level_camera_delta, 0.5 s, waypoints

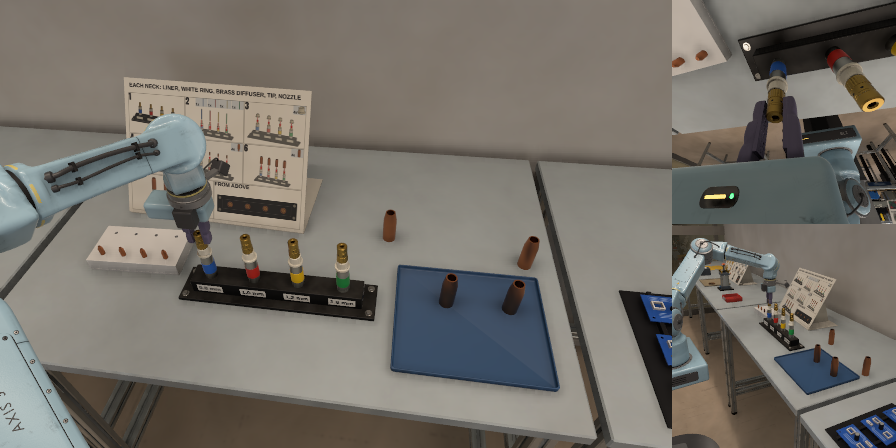R -250 571 560, 0 100 -1, 99 0 -13, 17. Base. Camera 717, -2 70 71, 100 3 0

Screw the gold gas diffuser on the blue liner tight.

R501500498500521500483 B500500500
